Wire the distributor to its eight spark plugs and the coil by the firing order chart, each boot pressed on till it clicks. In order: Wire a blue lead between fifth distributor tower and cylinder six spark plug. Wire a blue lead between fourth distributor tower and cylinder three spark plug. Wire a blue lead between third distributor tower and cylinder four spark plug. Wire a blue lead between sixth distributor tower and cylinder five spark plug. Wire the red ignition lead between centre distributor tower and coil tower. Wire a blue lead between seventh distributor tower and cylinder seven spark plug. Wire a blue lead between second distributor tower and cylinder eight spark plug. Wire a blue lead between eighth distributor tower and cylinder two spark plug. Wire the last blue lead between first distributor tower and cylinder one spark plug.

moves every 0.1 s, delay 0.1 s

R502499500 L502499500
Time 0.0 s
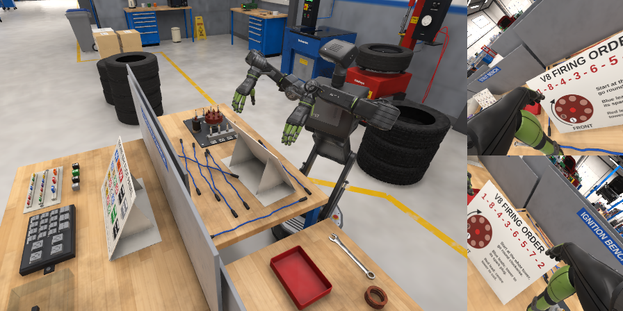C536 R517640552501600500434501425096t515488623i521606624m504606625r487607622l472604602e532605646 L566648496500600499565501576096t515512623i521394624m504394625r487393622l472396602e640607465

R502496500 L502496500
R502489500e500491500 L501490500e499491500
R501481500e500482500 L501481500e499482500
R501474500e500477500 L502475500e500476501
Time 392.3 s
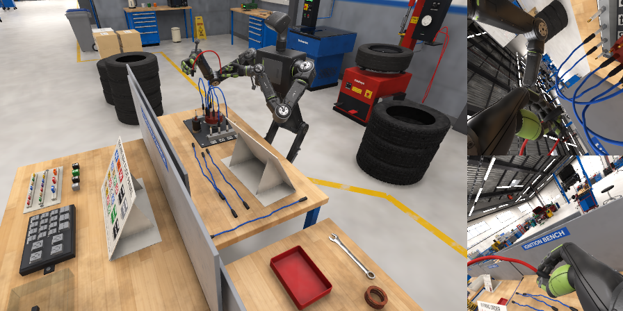C536 R441618616545528415413494451009t516534624i524558626m505559625r490543556l478542551e464659715 L484626632410503456544494410008t515464624i524439626m506442625r490458556l478458550e569662580

R485553511492491492500 L510546520502495501500e521541529
R483552513492489491500 L506542515502495501500
R483552513491488491500 L501538510501496501500
R486549510491489492500t501518494m500491496 L494533503
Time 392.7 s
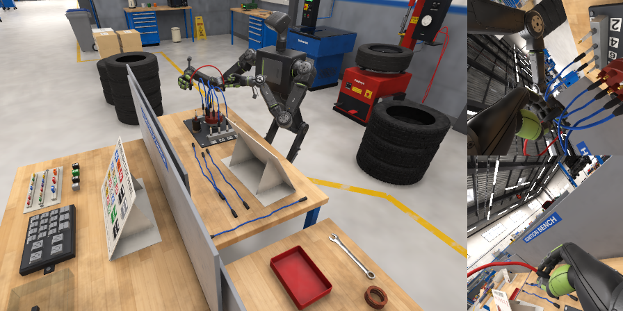C536 R434640621560511421421498439009t516534624i524558626m505559625r490543556l478542551e474672719 L487646640414503449551498414008t515464624i524439626m506442625r490458556l478458550e577679592

R491545507493491493500 L489528498500499501500
R497540502494492494500 L484523492501499501500
R503533497495494496500 L481519488
R509526491497496498500 L480516486500500500500
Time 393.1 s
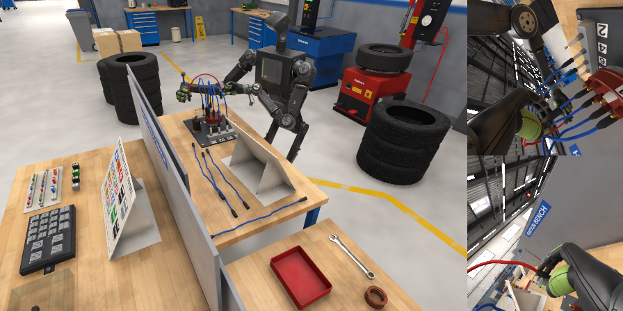C536 R431659624570495429429499430009t515534624i524558626m505559625r490543556l478542551e479677712 L481657638415503448552499415008t515464624i524439626m506442625r490458556l478458550e583685596

R513519488499498499500 L480515487
R515514487 L483512489
R514509488 L487509492
R511505491 L492506494
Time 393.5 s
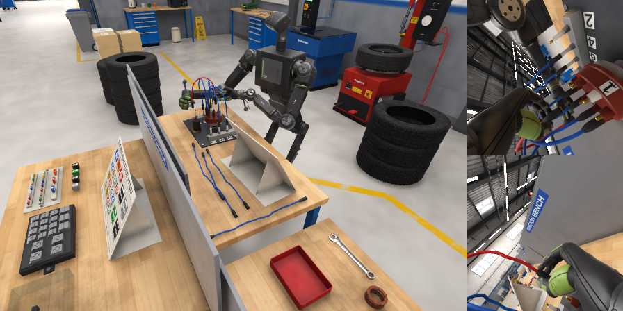C536 R436667620572493431431498428009t515534624i524558626m505559625r490543556l478542551e482681708 L472664633415503448552499415008t515464624i524439626m506442625r490458556l478458550e583684595

R507502495 L495503496
R504501498 L498501498
hold
hold
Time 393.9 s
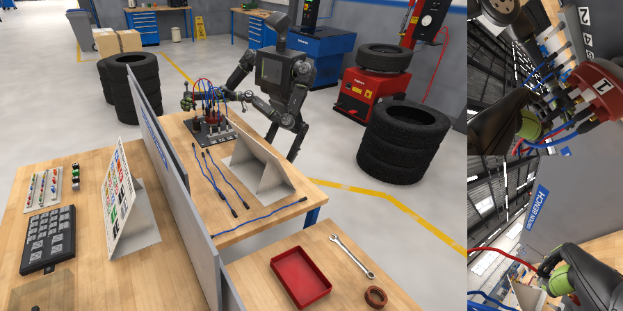C536 R438668618572493431431498428009t515534624i524558626m505559625r490543556l478542551e484682707 L470665631415503448552499415008t515464624i524439626m506442625r490458556l478458550e582684595

hold
R503506501498500500500 L501505499499500500500
R503514502496500500500 L500511498
R503519502496500500500 L499514498499500499500
R502517502496500501500 L500512498
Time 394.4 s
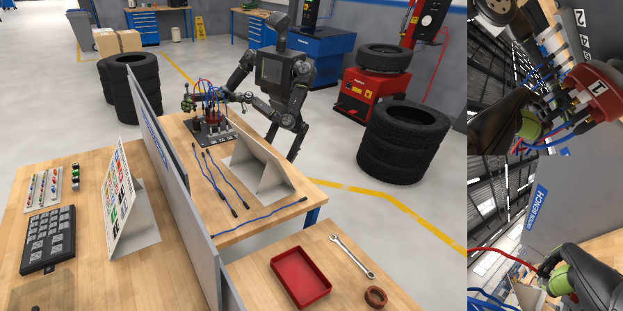C536 R439672618572491432431496428009t515534624i524558626m505559625r490543556l478542551e486683706 L469668631415502448552498415008t515464624i524439626m506442625r490458556l478458550e583685596

R503512501 L500509499499500500500
R502507500 L501505500
hold
hold
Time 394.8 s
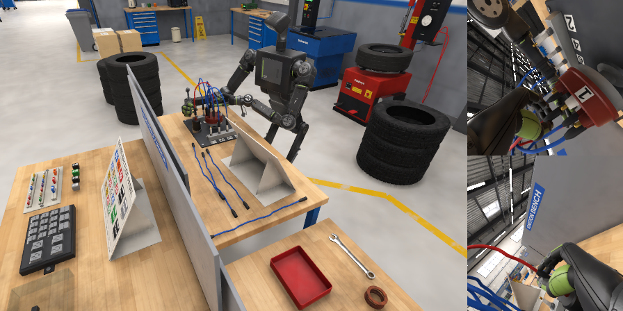C536 R439678619572489432431493428009t515534624i524558626m505559625r490543556l478542551e487684704 L469672630415502447552497415008t515464624i524439626m506442625r490458556l478458550e584686597

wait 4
R502499500
hold
hold
hold
Rt501517494i498490496m501490495 L501499500500500499500
R501499501 L501500500500500498500
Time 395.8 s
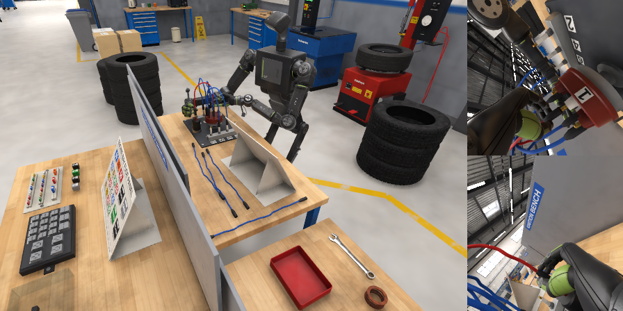C536 R439678619572489432431493428009t515534624i524558626m505559625r490543556l478542551e487684704 L469672630415502447552497415008t515464624i524439626m506442625r490458556l478458550e584686597

R501500501 L501500500500500498500
R501501501 L501501500
R502502500 L501502500
R502503500 L502503500
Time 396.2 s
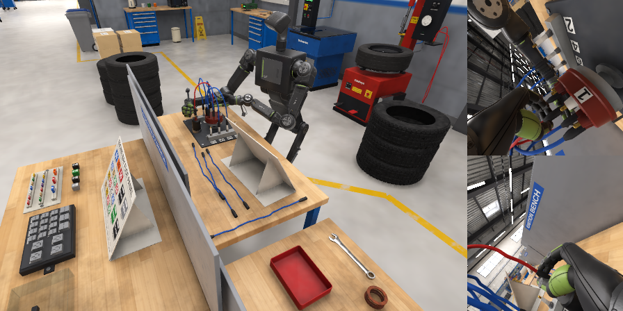C536 R439678619573489432431493428009t515534624i524558625m507559625r490543556l478542551e487684704 L469673630415504447552495415008t515464624i524439626m506442625r490458556l478458550e584685596

R501503500 L502503500
R501502500 L501503499
R502501499500500500500 L501502499
hold
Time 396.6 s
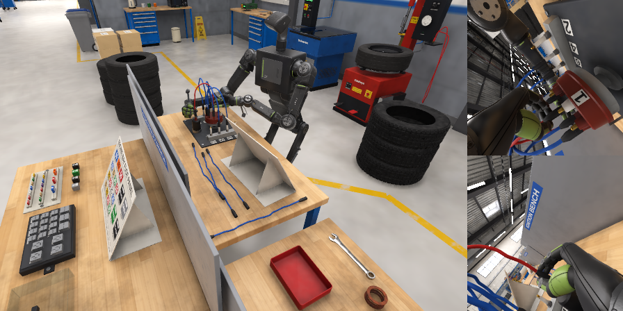C536 R439680619572489432431493428010t515534624i524558625m507559625r490543556l478542551e487684704 L469674630415504447552495415008t515464624i524439626m506442625r490458556l478458550e584686597

hold
hold
L500501499501500499500t503471487i497515494m499514493l500500501
L500502498t505464481i496519492m499518490
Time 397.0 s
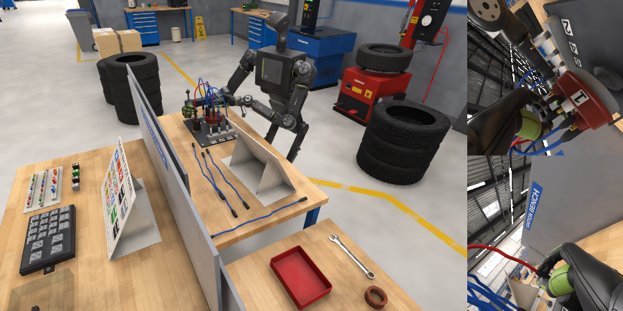C536 R439680619572488432431493428010t515534624i524558625m507559625r490543556l478542551e487684704 L469674630415504448552496415008t515464624i524439626m506442625r490458556l478458550e584686597

Lt505463481
L501502499i497519492r500499500
L501503499
Rt501518494i498492497 L500506499
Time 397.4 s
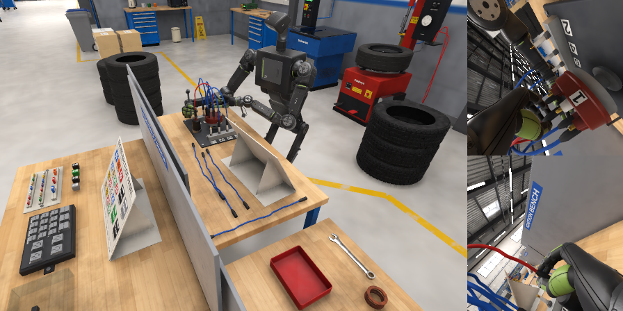C536 R439680619572488432431493428010t515534624i524558625m507559625r490543556l478542551e487684704 L469675630415505448552496415007t513463624i522439625m500444624r490457556l478458551e584686597

L500508499
L501510499
L501511498
L501513497
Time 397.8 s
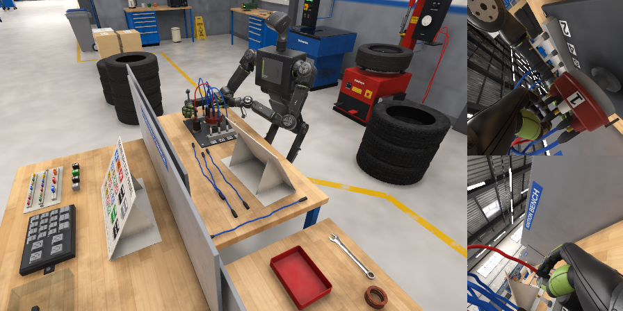C536 R439680619572489432431493428010t515534624i523558626m507559625r490543556l478542551e487684703 L469676630415504448552496415007t512463624i521439625m500444625r490457556l478458551e585686597

hold
hold
hold
L501513498
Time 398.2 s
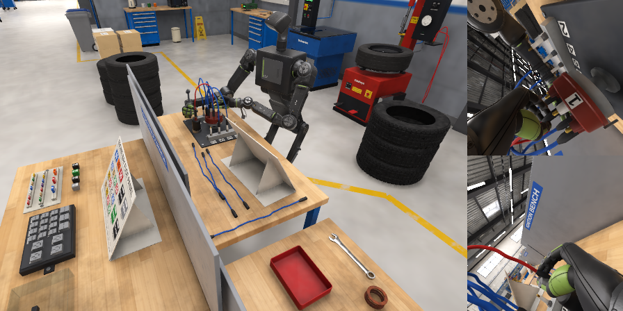C536 R439680619572489432431493428010t515534624i523558626m507559625r490543556l478542551e487684703 L469676630415503448552497415007t511463624i521439625m500443625r490457556l478458551e586687598

L501514499
L502515498
L502515498
Ri499491497m498489494
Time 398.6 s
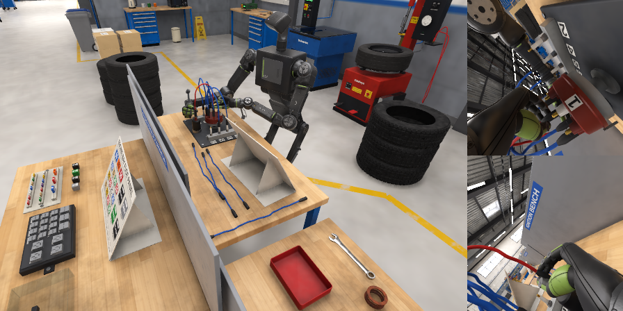C536 R439680619572489432431493428010t515534624i523558626m507560625r490543556l478542551e487684703 L469677630415503448552497415007t510463624i521439625m500442625r490457556l478458551e586687599

hold
L501511498
hold
Rt502521492i498489496m500488494 Lm505517491
R500501500t504533484i496484493m500482490l500500501 L501509498t508474488i500514495m505512494r500501502l501501501
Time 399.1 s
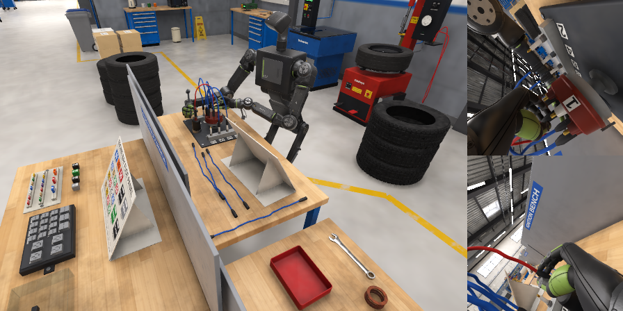C536 R439680619573489432431493428009t515534624i524558626m505559625r490543556l478542551e487684703 L469678630415503448552497415007t510463624i521439625m500443625r490457556l478458551e586688599

R499501500500500499500t504535482i496482492m500481489 L501507498t506494497i501502499m506501498r500501503l500501503
R499501500t504536482i496481492m497480489 L501505498t504509500i502494500m505492500r500502508l501503506
L501503498t504511501i502493500m503490500r500502507l501502506
R502503500t504536481i496480491m501482491 L502497499t504510501i502494500m502492500
